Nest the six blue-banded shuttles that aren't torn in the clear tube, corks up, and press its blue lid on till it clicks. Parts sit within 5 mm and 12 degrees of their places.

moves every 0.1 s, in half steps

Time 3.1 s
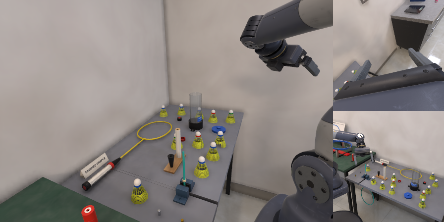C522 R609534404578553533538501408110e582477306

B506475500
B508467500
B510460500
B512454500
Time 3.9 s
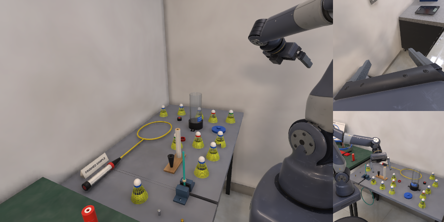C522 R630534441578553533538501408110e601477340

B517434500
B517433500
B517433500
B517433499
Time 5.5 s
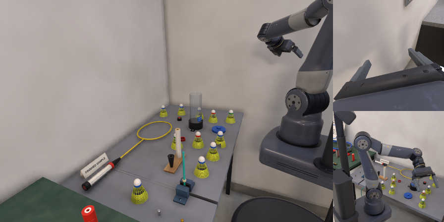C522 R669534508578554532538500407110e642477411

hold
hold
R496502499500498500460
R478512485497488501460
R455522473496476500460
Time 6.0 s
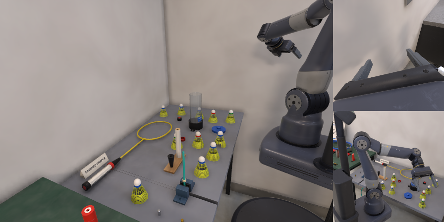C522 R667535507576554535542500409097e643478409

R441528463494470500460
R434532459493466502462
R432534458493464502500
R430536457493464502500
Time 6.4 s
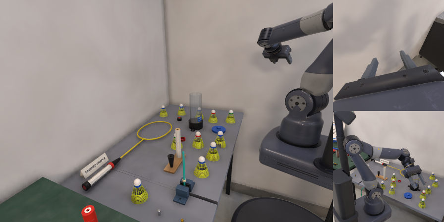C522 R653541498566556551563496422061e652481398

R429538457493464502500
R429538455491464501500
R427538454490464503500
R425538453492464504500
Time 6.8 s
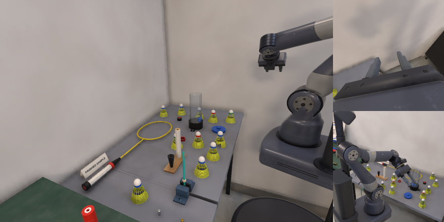C522 R637549488550559563582493443050e667485399

R425538453493464502500
R424540451491466501500
R424540451490466503500
R422538450490464503500
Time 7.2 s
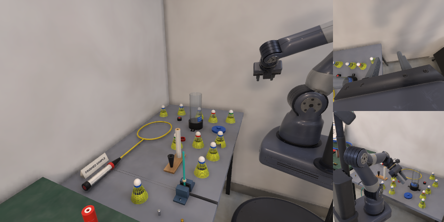C522 R621558477531563571594491467050e676485412

R423538448491464501500
R420540445491464501500
R422540446491466501500
R420542445491466501500
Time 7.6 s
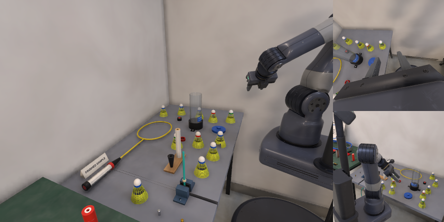C522 R604566466511567573599490493050e669481425

R419542442493464502500
R419542442493466502500
R416544439491470501500
R416544439493474502500
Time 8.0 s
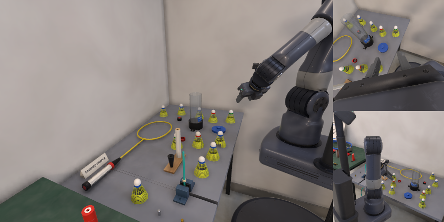C522 R587575453493570571598491519050e651477428

R416544439493472502500
R416546439493470502500
R418548440493468502500
R420548441490464503500
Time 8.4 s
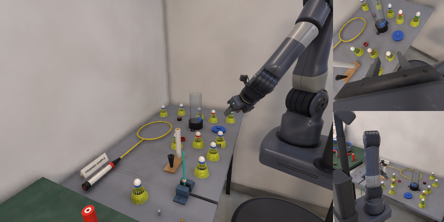C522 R569585440478573565591492540050e631477421

R429544448490464503500
R437540456493464502500
R447536464493462502500
R458532470491462501500
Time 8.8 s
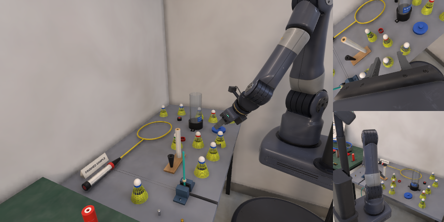C522 R555594429461576552577496563050e620479417

R472528479491464501500
R481524487493468502500
R491514495495480502500
R500504500497492501500
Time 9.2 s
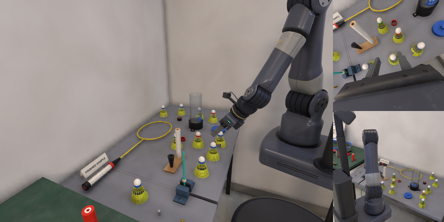C522 R550600426451578538562500579050e617479417

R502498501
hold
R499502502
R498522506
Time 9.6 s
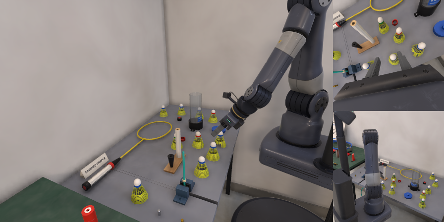C522 R550600426450578538561500579050e617479417

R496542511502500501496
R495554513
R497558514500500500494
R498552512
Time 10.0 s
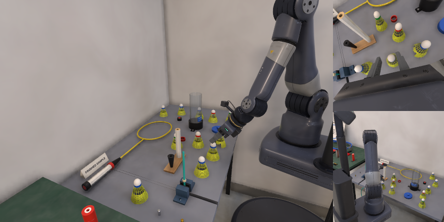C522 R549611428450578538561500579043e602484414

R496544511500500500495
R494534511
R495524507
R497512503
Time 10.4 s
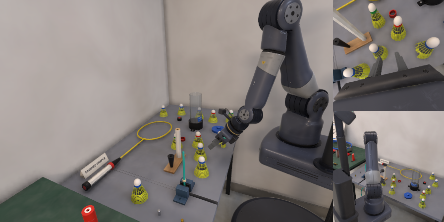C522 R548619430450578538561500579038e592490412

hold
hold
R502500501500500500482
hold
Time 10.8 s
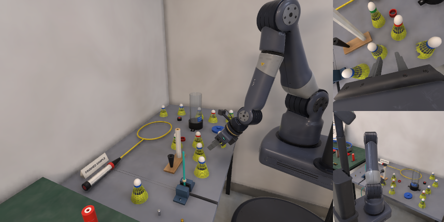C522 R547619430450578538561500579034e591490412

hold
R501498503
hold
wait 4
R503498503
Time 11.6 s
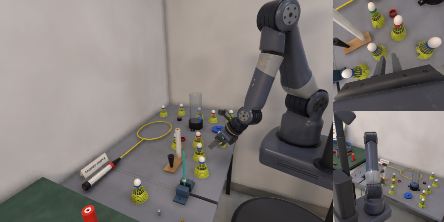C522 R547619430450578538561500579020e591490412

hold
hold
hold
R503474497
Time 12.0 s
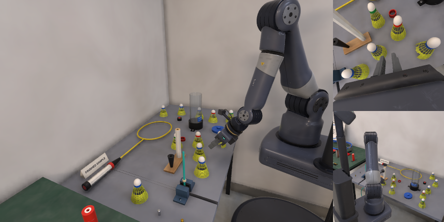C522 R548619431450578538561499579020e591490412

R501452496502500501530
R482442491
R458448487
R452458487499500502500
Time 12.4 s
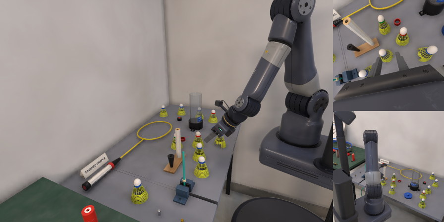C522 R542607428450577539561499579045e602484414

R458470487
R472494494502500501500
R487514501
R497514503
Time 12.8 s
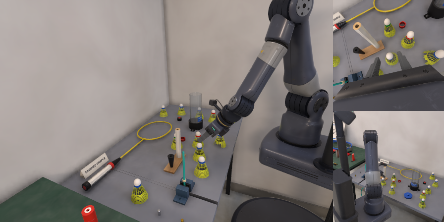C522 R536607427450577540561499579050e601485414

hold
R502500501
hold
R499502502499500502496
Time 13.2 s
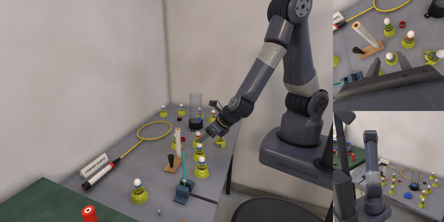C522 R536607427450577539561499579050e600485414

R493520506
R488538510500500500497
R485542512
R487538512500500500495
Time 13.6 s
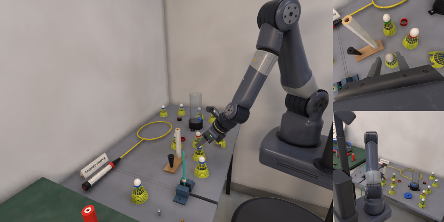C522 R533615429449577539561499579039e592490413

R490530511
R493522508
R498512506
hold
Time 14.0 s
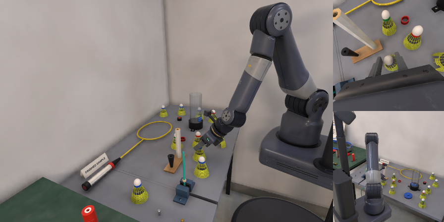C522 R532619430449577539561499579038e586494413

hold
R500498500499500502482
hold
R502500501
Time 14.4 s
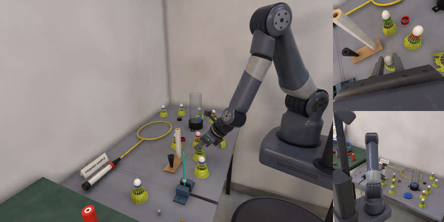C522 R531619430449576539561500579026e586494413

hold
hold
hold
R504468506500506500494
R503434514500512500500
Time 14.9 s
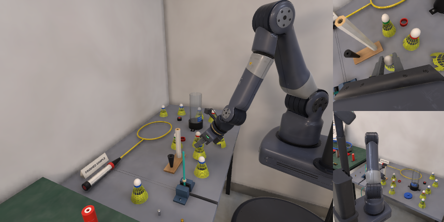C522 R532615431450576541563500578026e588492413

R505414527500516500500
R506406543500518500500
R508410554500516500500
R508412565500516500500
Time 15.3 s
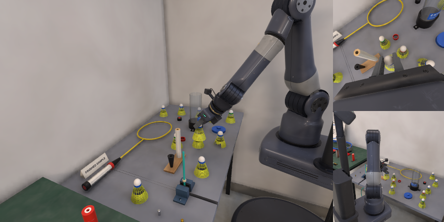C522 R533595441455577546572500569026e606482420

R508416571500514500500
R509422574501514498500
R510426578503514499500
R510428583502512501500
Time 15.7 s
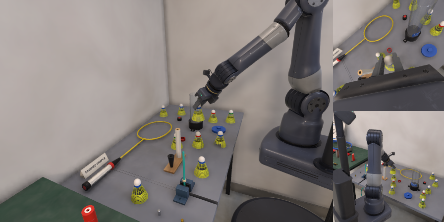C522 R534578457461577551579500561026e620478425

R511432587502512501500
R511438587500514500500
R512444590500516500500
R510448593502516501500
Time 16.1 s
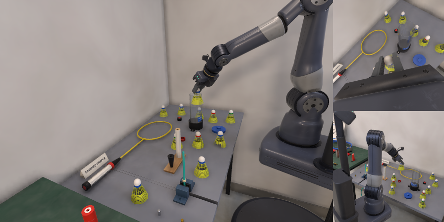C522 R536565476466577554585500552026e627477427

R510458593503516499500
R511468591503516499500
R510482576502514501500
R506492558502510501500
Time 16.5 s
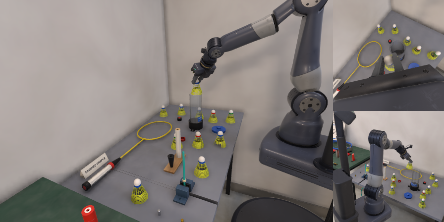C522 R538560494473577558590500543026e625477430

R503496537500506500500
R503498520500504500500
R503498510
R502500505
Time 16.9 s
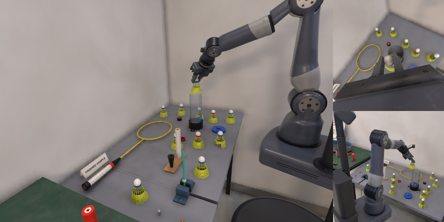C522 R538559499474577559591500541026e623478432

hold
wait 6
R503500499
hold
hold
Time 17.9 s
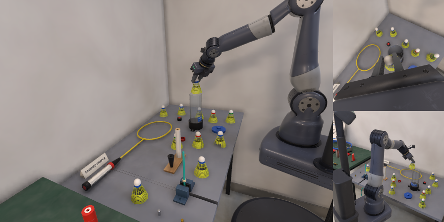C522 R539560499474577559591500541026e623478432

hold
R502500522
R505502544
R507506551
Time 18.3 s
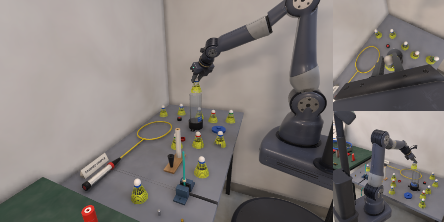C522 R539560505474577558591500541026e622478433

R506508547
R505514532
R503518514
R501526503
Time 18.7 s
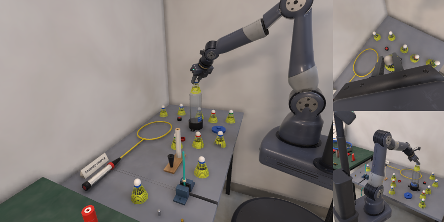C522 R540564510474577558591500541026e619479437

R502538501
R501554498
R501564498
R502556501
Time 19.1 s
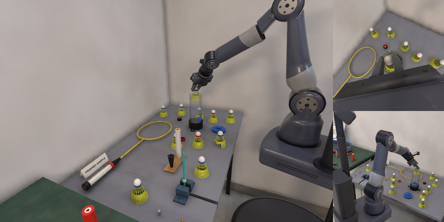C522 R540576510474577559591500541026e614481440

R502542501500500500510
R503522499500500500509
hold
hold
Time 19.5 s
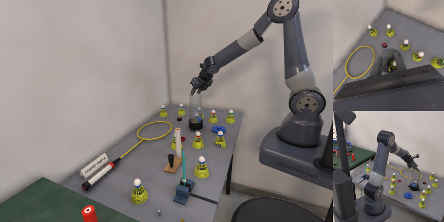C522 R540580510474577559591499541035e611482441

hold
hold
R500472487500492500500
R502450467500484500516
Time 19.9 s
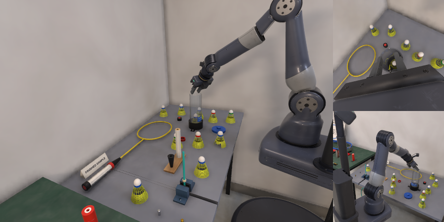C522 R539576508472577557589500545035e613481440

R501460432500480500500
R497484405500480500500
R493502393499482502500
R493512391499480502500
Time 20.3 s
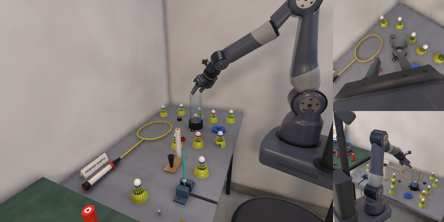C522 R539573487463576553582500557051e622478432

R493520391500478500500
R496524390498478499500
R494528394498480499500
R495532392498482499500
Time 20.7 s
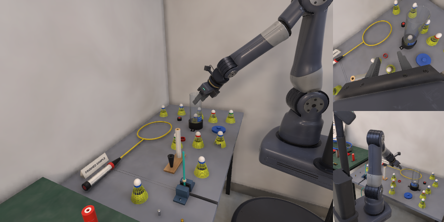C522 R537579464456576547572499569051e626477427

R496536394497484501500
R499538393497484501500
R497538397498484499500
R497538397500484500500
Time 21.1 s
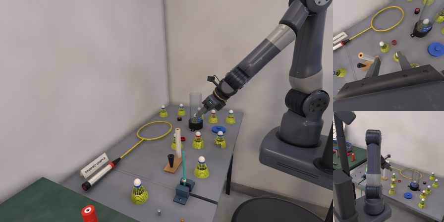C522 R537586441450576541564500577051e622478423

R498540395498486499500
R498542395498488499500
R497544397497486501500
R497546399497484501500
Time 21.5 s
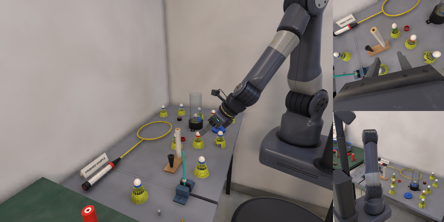C522 R536596418446576536555500583051e613480416

R496546407498484499500
R494548417500482500500
R494544442500480500500
R494538464498480499500
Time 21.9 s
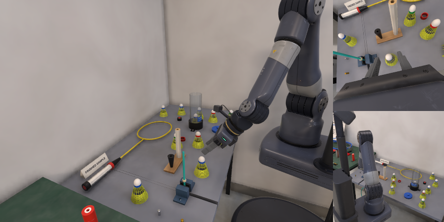C522 R535605402442576528543499590051e604485406

R497522484
R501508496
R502500501499498502500
hold
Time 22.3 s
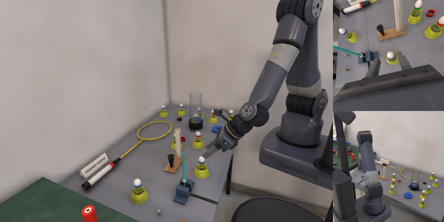C522 R535608401440576526540500592051e602487404

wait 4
R499498502
hold
hold
R501500503
hold
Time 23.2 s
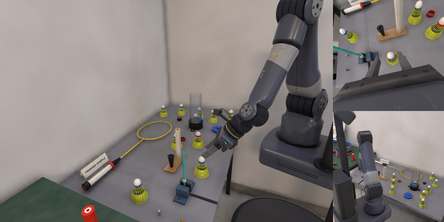C522 R534607401440576526540500592051e601486404

R496510505501500498496
R488528509
R483540513500502500496
R484540513500502500500
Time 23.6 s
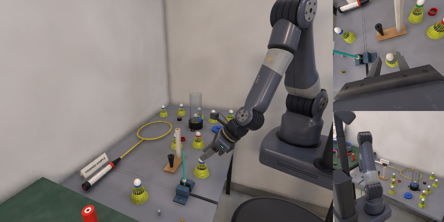C522 R532613403441577526540500592043e595490403

R488534510500500500495
R491526507
R493516506
R499506504
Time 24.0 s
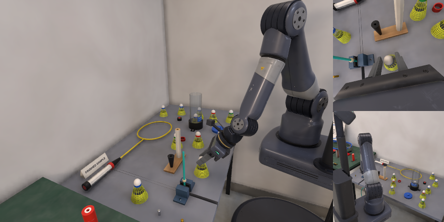C522 R529619404441577526540499592038e589494401

hold
hold
R502500501500500500482
hold
